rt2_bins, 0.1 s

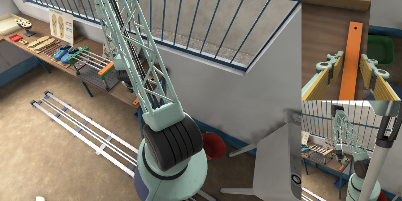R 409 -378 33, -1 -37 -93, -100 3 0, 43. Base. Camera 17 147 843, 29 -50 -81, -86 -50 0

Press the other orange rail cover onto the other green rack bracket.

0 128 128 128 128 128 128 251 128 128 128
